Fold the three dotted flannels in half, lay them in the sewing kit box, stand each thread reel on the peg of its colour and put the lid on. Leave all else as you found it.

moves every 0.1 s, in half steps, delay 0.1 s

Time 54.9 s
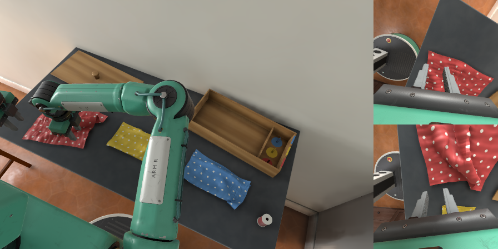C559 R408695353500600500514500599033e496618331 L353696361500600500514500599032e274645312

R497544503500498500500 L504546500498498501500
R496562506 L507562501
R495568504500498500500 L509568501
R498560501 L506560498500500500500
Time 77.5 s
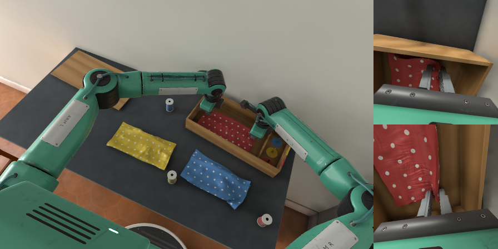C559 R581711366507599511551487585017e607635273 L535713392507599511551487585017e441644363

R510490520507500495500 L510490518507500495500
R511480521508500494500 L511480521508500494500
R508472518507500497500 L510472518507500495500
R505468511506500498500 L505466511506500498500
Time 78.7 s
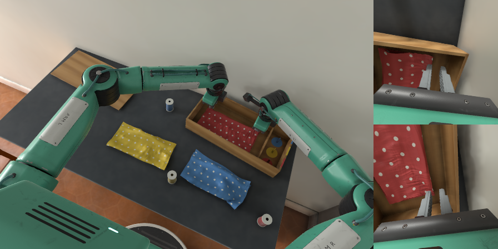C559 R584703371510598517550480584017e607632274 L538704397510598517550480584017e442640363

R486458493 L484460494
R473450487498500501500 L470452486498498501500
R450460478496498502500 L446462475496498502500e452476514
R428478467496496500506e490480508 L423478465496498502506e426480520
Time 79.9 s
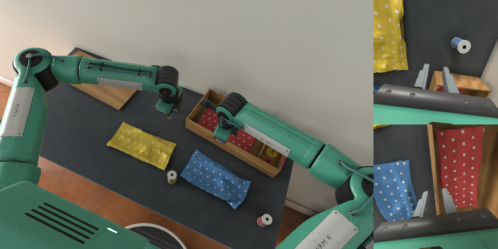C559 R538694350506599509545490589029e600622281 L489695374506599510545488588029e393631368

R405498455494496502500 L399502451493494505500
R406498457495496504500 L400502453493496505500
R408500456495496504500 L400502453494496502500
R409500458494496502509 L400500453494496502510
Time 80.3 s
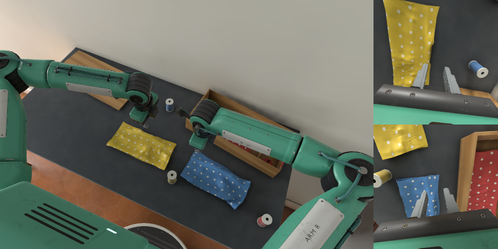C559 R517694341503600506542494590035e593622289 L468696364504600506542493590034e373632363

R406498457494496502500 L399500451493496505500
R408498456495496504500e448496546 L399500451493496505500e414502454
R413500458495496504500e448496541 L405500453495496504500
R421500461495496504500 L415500457495496504500
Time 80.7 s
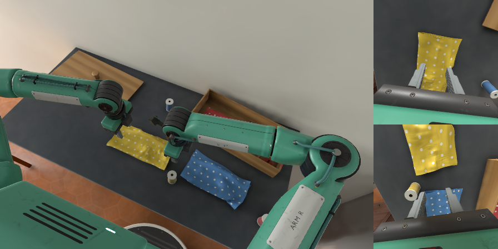C559 R497694332502600502540498592044e581620299 L446696354502600502539497592044e352633353

R440500471 L437502468
R464498480498498501500 L461500479496498502500
R485498489 L482498488
hold
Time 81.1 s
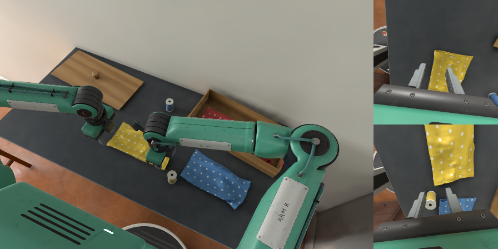C559 R487694328501600500538500592044e575621304 L436696349501600500538500593044e343635346

hold
hold
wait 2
R501500497 L503498497
R503500497 L505498496
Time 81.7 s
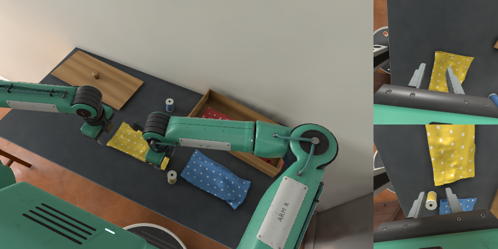C559 R487694328501600500538500592044e575621304 L436696349501600500538500593044e343635346

hold
hold
hold
R499520498 L500520500503500501500
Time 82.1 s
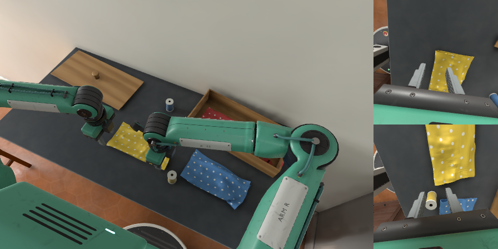C559 R488695328501600500538500592044e575621304 L436696349501600500538500593044e343635346

R499544498503500501500 L498544501
R499562498504500500500 L497562503502502499500
R499568498 L497566503502502499500e503520503
R499560498502500499500 L497560499
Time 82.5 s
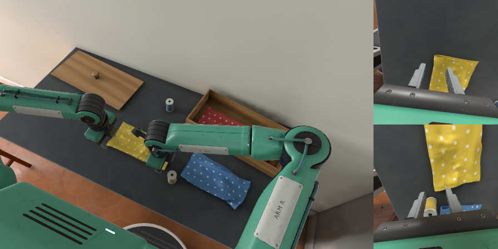C559 R487707328501600502538498592044e574628306 L435709350500600501539499592044e344639347

R501546497502500499500 L501544497
R500528496 L501528497
R500516496 L501514497
L501506497
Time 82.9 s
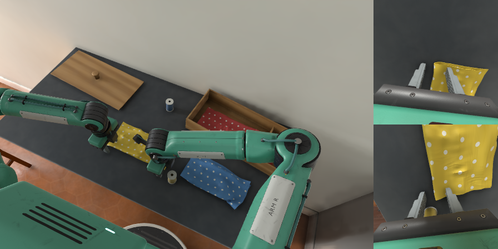C559 R487714328501600503538497592044e573632307 L435716350500600501539499592044e344642347

hold
L501502497500500500500
hold
R501502497500500500496 L501502497500500500496
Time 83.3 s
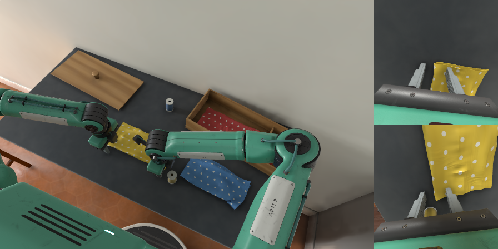C559 R487714328501600503538497592044e573632307 L435716350500600502539498592044e344642347

R502504499 L502502499502500499500
R501504502502500499491 L503502501502500499491
R504504505 L503502503
R504502505500500500491 L504502505500500500491
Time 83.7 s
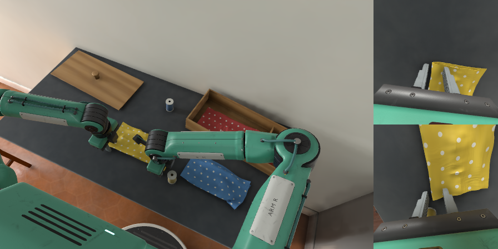C559 R488714329502600505538495592031e573632307 L436716350501600504539496592031e344642347

R506502508 L506502508
R506504508499500503490 L506502508500500500490
R506504510 L506502508
R506504508500500500495 L506502508498500501494
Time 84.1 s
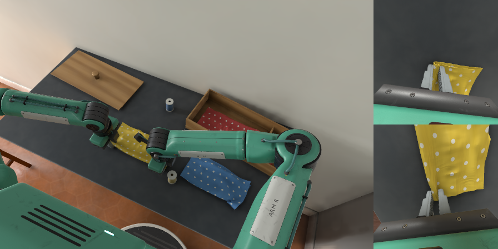C559 R488714331501600504538495592013e574632306 L437716352501600504539496592012e345642348

R506504510 L505502511
R506504510500500500495 L505504511
R506502508500500500495 L504504509
R505504507 L502502506
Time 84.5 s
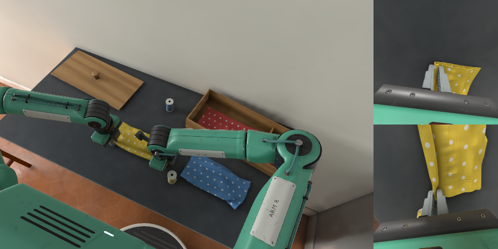C559 R489714332501600504538495592007e574632306 L437716354501600503539497592008e346642349

L502502504
hold
hold
R505492502 L504492500
R510478502 L507476501
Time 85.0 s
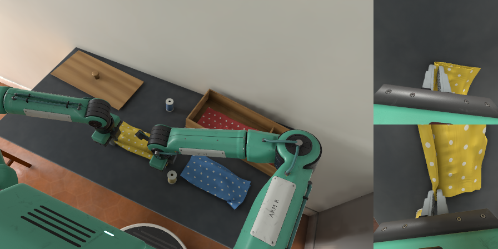C559 R489714333502600504538496592006e574632306 L437716354501600503539497592008e346642349

R516454502 L514452503
R523432499500502500500 L522432502
R535422501 L536422504500502500500
R546420507500502500500 L549420508500504500500e544460527
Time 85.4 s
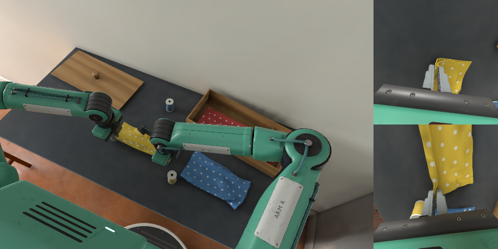C559 R493703334501600504539495592006e579625302 L441705356501600503539497592008e350637351

R556420509500504500500 L557418513
R562420509498504501500 L564418512501502502500
R562420509e536464457 L564420512501504502500
R560420509499504498500e535460455 L564420512500504500500
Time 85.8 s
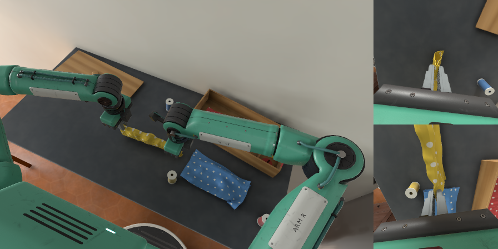C559 R505686336501600504541496591006e588616292 L454687359501600503541497591008e363628358

R562422509499504498500 L566422513
R565428510498504501500 L566428513500502500500
R573444513498504501500 L576442516498504501500
R579462513500504500500 L586460518498504501500
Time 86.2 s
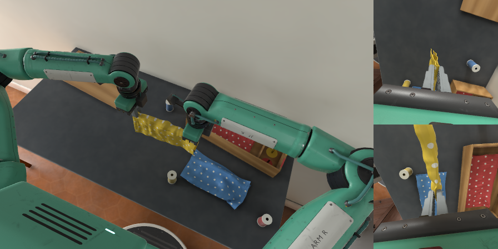C559 R519669338501600503543497590006e596611282 L469671362501600502543497590008e378620363

R588480513500504500500 L593480520500504500500e595484519
R595492515500504500500 L598492522500506500500e599488515
R595498515497506499500 L601496523500506500500
R595498515497506499500e527512465 L601498523500504500500
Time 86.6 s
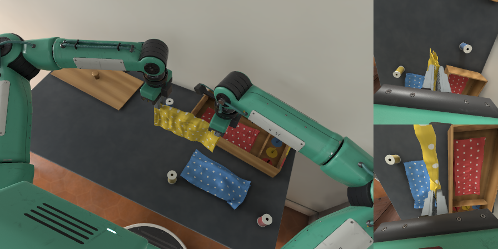C559 R539666342500600502546498589006e604614272 L490667368500600501547499588008e400617366

R593498515500504500500e525512466 L598500522502504499500
R593496515500504500500e522512469 L598498522501506497500
R588498513499506498500e516512476 L594498522499504498500
R579498513499506498500e512510482 L585500521500504500500
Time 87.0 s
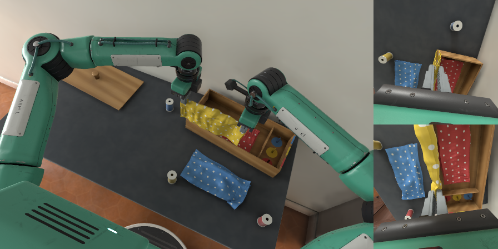C559 R560665345500600501550500587006e609616265 L512666373500600500550500587008e421617365

R558498510 L561500516
R537496506500502500500 L539498510
R513496501 L515498505
hold
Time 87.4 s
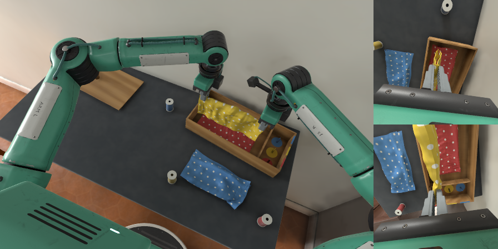C559 R572665347500600500552500586006e610617262 L525667376499600500551500586008e432618363

R496498500
hold
L497500499
hold
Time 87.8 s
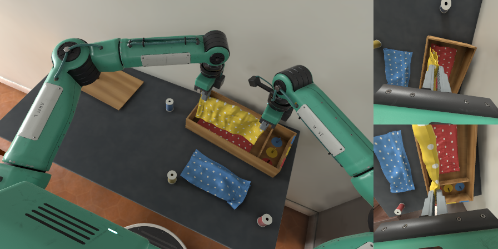C559 R572665347500600500552500586006e610617262 L524667376500600501551500586008e432618363

L496500500
R493496499 L494500500
hold
hold
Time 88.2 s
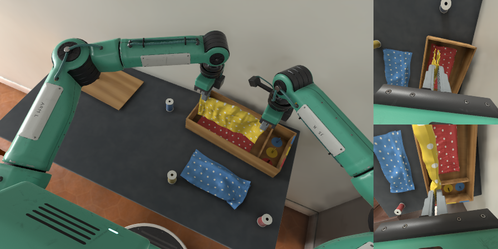C559 R572665347500600500552500586006e610617263 L524667376500600501551500586008e432618363

hold
hold
hold
R497498499
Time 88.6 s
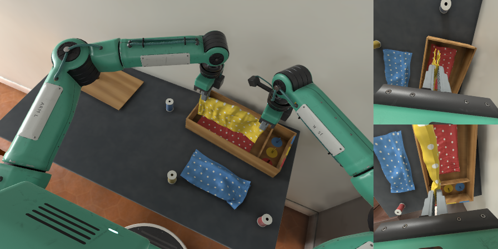C559 R571665347500600500552500586006e610617263 L524667376500600501551499586008e432618363

hold
hold
R493514494 L493514494500502500500
R491534489 L489532489
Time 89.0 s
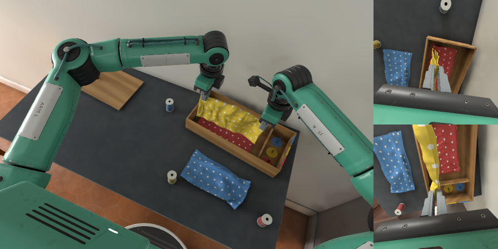C559 R571665347500600500552500586006e610618263 L524667376500600501551499586008e431619364

R486556482 L487554484499502498500
R485570480 L486568482e487532510
R492570490500502500500 L491570495499502498500
R500566506502502499500 L501564508502502499500
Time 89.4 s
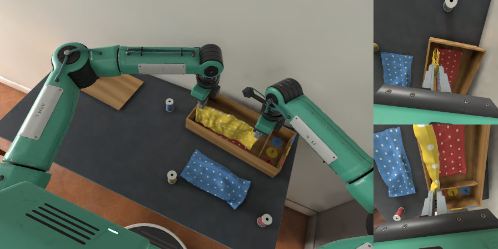C559 R569679344500600500552500586006e612624262 L522680373500600500552499585008e428625366

R512560523505500496500e496522517 L512560523506502498500
R519556535507500495500e492518523 L521556535507500495500
R521552541507500497500 L523552540507500495500
R523552540507500497500 L524552542507500495500
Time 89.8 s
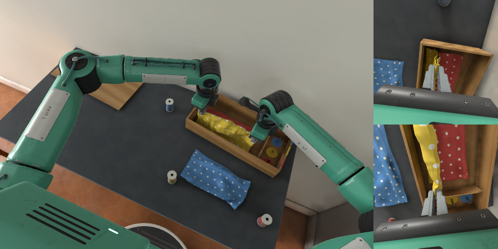C559 R572691349502600503552497585006e611627264 L525692378502600503553496585008e431631366

R522552538507500495500 L523552540507500495500
R522552538508500494500 L523552540507500495500e527532493
R522550538508500494500 L522550538507500495500e536528492
R518544534 L518542534507500495500
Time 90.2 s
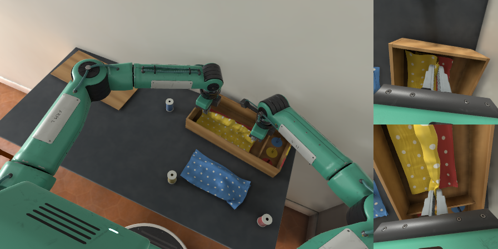C559 R578704359505599508552490585006e609634270 L531706388505600508553490584008e438639364

R511528521504500498500 L511528521
R505512511504500498512 L505512511504500498509
R502502504 L499502503
hold
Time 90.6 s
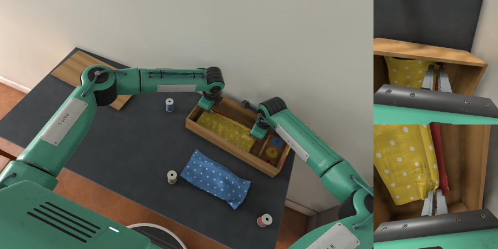C559 R581710364507599511552487584018e608636272 L534711393507599511553487584017e440641364

L499498498
R499496503502500499500 L501498502
R505492511505500496500 L505494511503500497500
R510488518508500494500 L510490518508500494500
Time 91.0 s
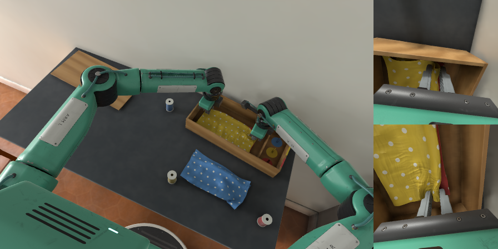C559 R581710364507599511552487584018e608637272 L534711393507599511553487584017e441642363

R511480521508500494500 L511480521510500494500
R510472518508500494500 L510472518508500494500
R505468511 L506468508
R499472503 L501472502
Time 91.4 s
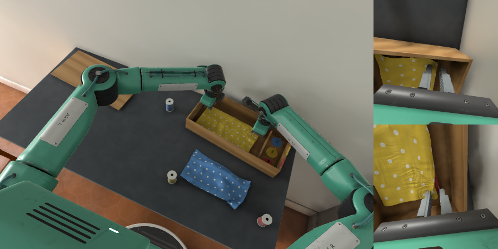C559 R584706369511598518551479583018e608634272 L537707398511598517552479583017e441640363

R497484499 L497482499
hold
hold
hold
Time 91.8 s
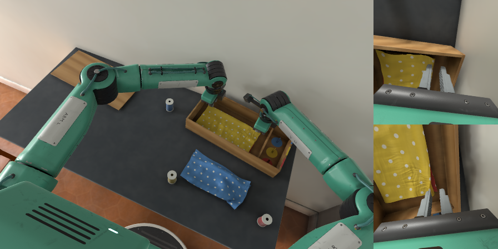C559 R584703369511598518551479583018e608634272 L537704398511598518552479583017e441639363

R497484499 L497486499
R497472497 L496474495
R492460486 L491462484
R487458469498500501504 L485458469498500501504e488476503
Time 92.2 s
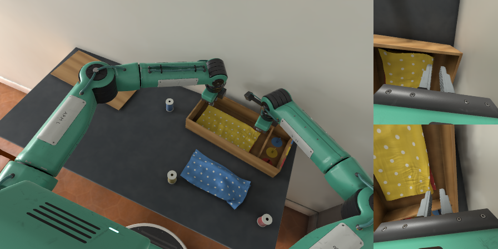C559 R584698368511598518551479583018e609632271 L537700396511598517552479583017e440636364

R479466444496500502500e514480470 L476466447496498502500e476474506
R470480424495500504500e520484459 L468482424495498504500e470480506
R465490411493500505500 L463492407495500504500e471488508
R463498401493498503507 L461500401493500505507e473494507
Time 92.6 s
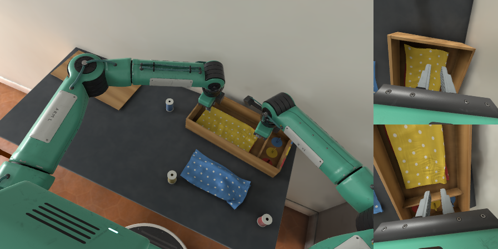C559 R579694356509598516551482584022e612628264 L532695384509598515552482584021e435632365

R462500399493498503500 L460502400493498503500e474496506
R461498401492500506500 L461500401493498503500e478494505
R461500401492500506500 L459500402493498505500e482494503
R463500401493498503507 L460500400493498505508e490500502
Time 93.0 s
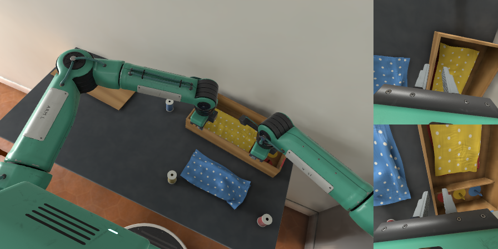C559 R570694331506599510551488585029e618628249 L523695360506599510551488585028e428629366

R462500399493498503500 L459502398492500506500e490500502
R462498399492500506500 L460502400491500504500e494496500
R462498399492500506500 L460502400493498503500
R461498401493500505508 L460500400493498505508
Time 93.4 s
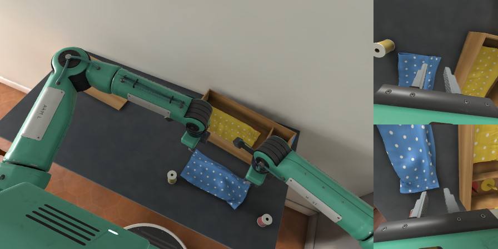C559 R563694310503600505551494586036e621630236 L514696338503600505551494586036e426628366

R463500407493498503500 L463500405493498505500
R467500416493498503500e505504461 L466500414493500505500
R476500436494500502500e504500468 L474500437494500502500
R483498459496500502500 L483500459496500502500
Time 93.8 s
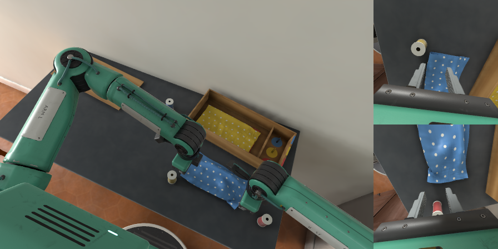C559 R556695292501600502550498586044e622631227 L508696320501600502550498586044e428628366

R490498480496500502500 L490500480
hold
hold
hold
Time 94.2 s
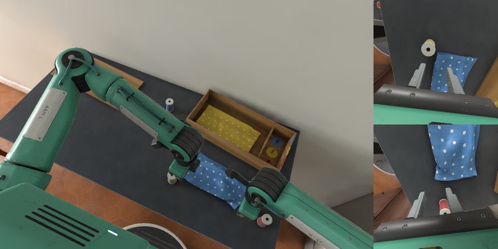C559 R555695290500600500550500586044e622631226 L507696318500600501550500586044e429628366

hold
hold
hold
L499498498
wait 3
R492520506502500499500 L497518503
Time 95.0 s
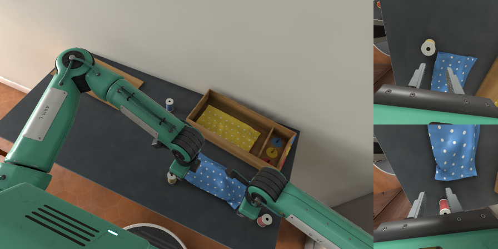C559 R556695290500600500550500586044e622631226 L507696318500600500550500586044e429628366

R488544512504498498500 L499542507501498497500
R486560514504498498500 L499560509
R488564514504500498500 L500566506e505536502
R490560508504500498500 L500562500e507530501
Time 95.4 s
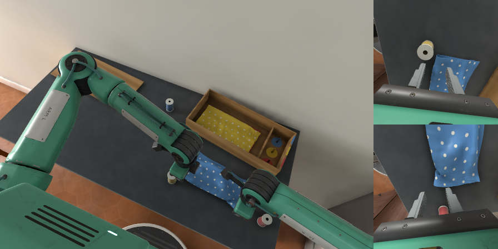C559 R554703292501600502550498587044e622634230 L507704319501600501549499587044e429633366

R496548500 L499548498
R497530497 L497530499
R497514499 L497516499
R497504499
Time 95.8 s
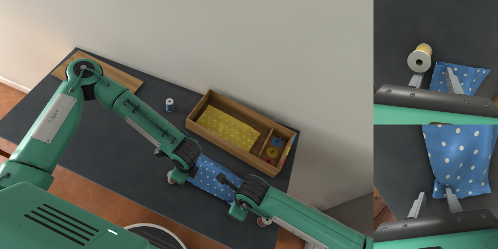C559 R553714293501600503550497587044e622638234 L508715319501600501550499587044e430638366

hold
L497502499
hold
R498500501500500500497 L497502499500500500496
R499502503 L498502501502500499500
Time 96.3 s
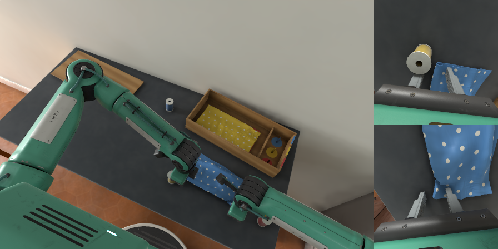C559 R553715293502600504550496587041e622638234 L508716319501600502550498587043e430639366

R499504503502500499491 L499504503502500499491
R500502506 L500504506
R502502506500500500491 L501502508500500500491
R504502509 L505502511
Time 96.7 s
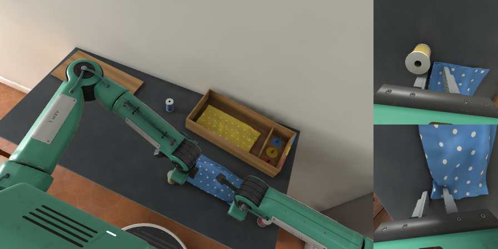C559 R554715294502600505550494587023e622638234 L508716320502600503550496587022e430638366

R504502509500500500490 L504504509500500500490
R505502511 L504504509
R504504509500500500495 L502504510500500500493
R504502509 L503504512
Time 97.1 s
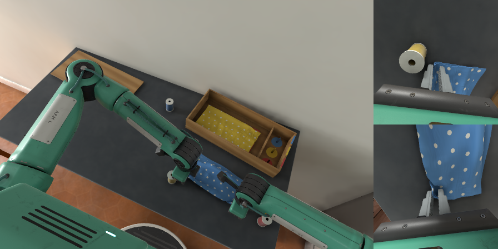C559 R555714296502600505550494587005e621638235 L509716322502600503550497587004e431639366

R504502509500500500495 L503504512500498500495
R504502509 L502504510
L500504506
R502504504 L500502504
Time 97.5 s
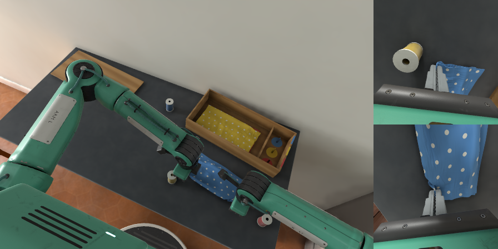C559 R555714298502600505549495587002e621638235 L510716324501600503549497587002e430639366

hold
L499504503
hold
hold
R501488502 L498488501
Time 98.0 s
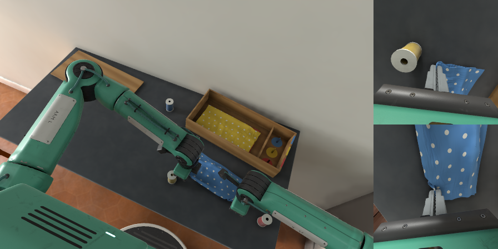C559 R555714298502600505549495587002e621638235 L510716324501600503549497587002e430639366

R501468502 L498468501
R500440500 L497440499
R497414497499500498500 L497414497
R497398497 L497398497
